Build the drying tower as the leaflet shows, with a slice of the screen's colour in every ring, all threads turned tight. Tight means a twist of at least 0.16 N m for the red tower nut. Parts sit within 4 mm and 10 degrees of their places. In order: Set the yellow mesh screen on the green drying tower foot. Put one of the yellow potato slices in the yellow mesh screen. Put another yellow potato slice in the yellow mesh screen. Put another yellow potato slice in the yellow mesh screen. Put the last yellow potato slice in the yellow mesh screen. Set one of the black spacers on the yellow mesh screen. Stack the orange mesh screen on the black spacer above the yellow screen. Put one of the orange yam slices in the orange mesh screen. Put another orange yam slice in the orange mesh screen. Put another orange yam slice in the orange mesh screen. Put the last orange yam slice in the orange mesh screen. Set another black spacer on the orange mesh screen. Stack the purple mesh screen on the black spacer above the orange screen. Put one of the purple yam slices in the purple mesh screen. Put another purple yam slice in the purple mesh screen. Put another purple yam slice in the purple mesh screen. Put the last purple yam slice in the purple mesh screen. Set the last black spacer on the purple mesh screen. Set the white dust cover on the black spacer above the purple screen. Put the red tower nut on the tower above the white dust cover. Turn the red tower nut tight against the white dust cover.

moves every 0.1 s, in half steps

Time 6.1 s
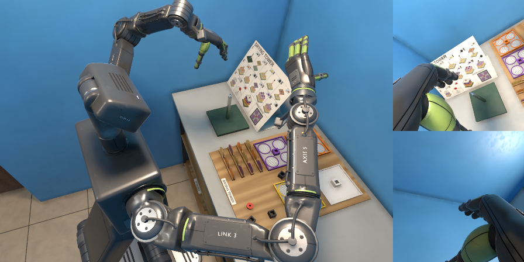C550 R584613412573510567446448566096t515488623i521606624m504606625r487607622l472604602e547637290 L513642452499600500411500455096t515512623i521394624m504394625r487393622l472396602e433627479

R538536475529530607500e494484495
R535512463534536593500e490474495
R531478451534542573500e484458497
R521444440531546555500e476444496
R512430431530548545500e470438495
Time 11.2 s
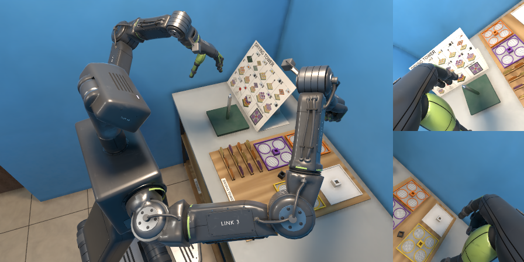C550 R586640379500600499589500546047t515504625i515588626m506543574r490540567l478539560e550636307 L507655450491600500407492463096t515512623i521394624m504394625r487393622l472396602e430633482

Rt500507500i500495500 L462596479490516521500
Rt500505500i500496500m500500499r500500499l501500499 L460592474488514521500e479534510
Rt500503500i500496500m500501500 L456592472484512523500e479532508
Rt500503500m500500501 L454592476482510524500e479536508
Rt500501500m500500501 L454592480480508524500
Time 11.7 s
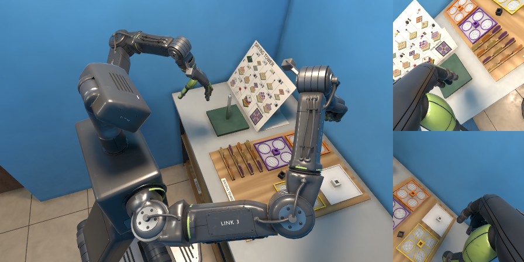C550 R586641379500600499589501546034t515513624i515580626m506544574r490540566l479539559e549636307 L497678444472596491407471477096t515512623i521394624m504394625r487393622l472396602e424643485

Rt500506499i500493499m500500498r500500499l500500499 L453590484476508526500
Rt500501500i500497500m500500499r500500501l500499500 L453588488476508526500
Ri500501500r500500501 L451586490476508526500
Rm500500501l500500501 L449584491476506526500
L446580495477504528500
